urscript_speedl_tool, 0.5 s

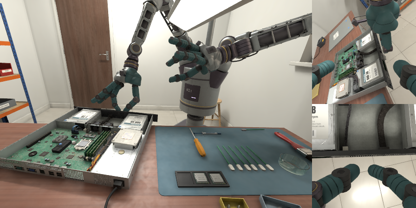R -179 314 734, -15 89 -43, -98 -8 18, 15, tips 0 -23 232, 37 159 211, 0 20 234, -37 164 206. L 89 93 708, -94 35 -5, 19 63 75, 119, tips 0 75 232, 37 -164 206, 0 -73 235, -37 -164 206. Camera 358, 1 36 93, 100 -4 0

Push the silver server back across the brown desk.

speedl(in_tool([0.011, 0.001, 0.010, 0.00, 0.00, 0.00]), a=5) # right
rq_move(236) # right
set_thumb([0.000, 0.000, 0.000]) # right
set_index([0.000, 0.000, 0.000]) # right
set_middle([0.000, 0.000, 0.000]) # right
set_ring([0.000, 0.000, 0.000]) # right
speedl(in_tool([0.001, 0.000, 0.001, 0.00, 0.00, 0.00]), a=5) # left
rq_move(104) # left
set_thumb([0.000, 0.000, 0.000]) # left
set_index([0.000, 0.000, 0.000]) # left
set_middle([0.000, 0.000, 0.000]) # left
set_ring([0.000, 0.000, 0.000]) # left
